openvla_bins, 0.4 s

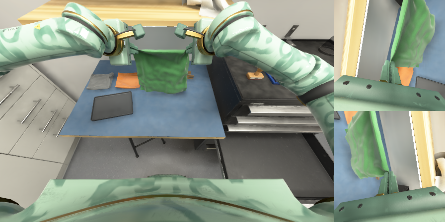R 85 -230 416, -22 -35 91, 0 -93 -36, 2. L -122 -229 416, 21 -35 91, 0 93 35, 3. Base. Head 0 58. Camera 1302, 0 -53 -85

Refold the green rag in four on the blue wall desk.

128 152 141 112 130 128 0 128 152 141 112 127 129 10 128 128 128 128 128
